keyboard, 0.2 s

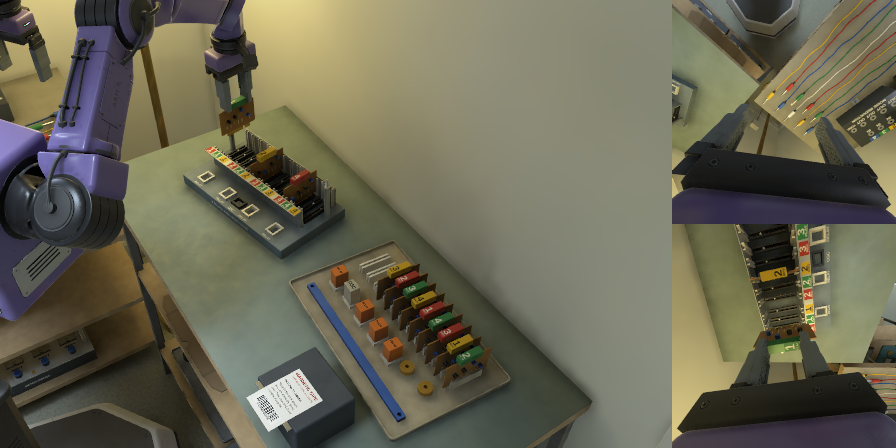R -207 822 1230, 0 100 0, -72 0 -70, 43. L -629 752 1238, 0 100 0, -92 0 40, 94. Base. Camera 1018, 0 69 72, 100 0 0

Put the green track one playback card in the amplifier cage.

R> a1 f2 w1 x13
